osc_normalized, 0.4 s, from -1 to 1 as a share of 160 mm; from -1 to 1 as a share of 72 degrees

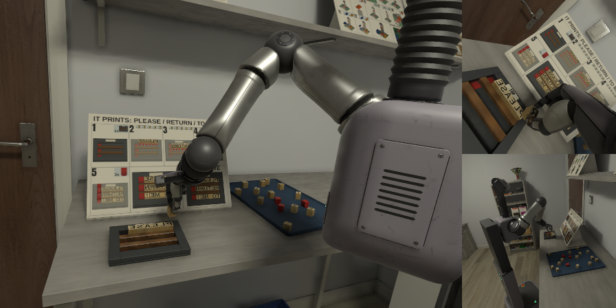R 484 -49 86, 12 -7 -99, 87 -48 13, 8, tips 13 24 104, 14 52 105, 5 38 52, -8 36 47. Base. Camera 74 439 379, 46 -86 -23, -86 -49 10

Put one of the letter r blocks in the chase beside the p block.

[-0.037, 0.051, -0.111, -0.009, -0.012, -0.067, 1.00, 0.000, 0.000, 0.000, 0.000, 0.000, 0.000, 0.000, 0.000, 0.000, 0.000, 0.000, 0.000, 0.000, 0.000, 0.000]
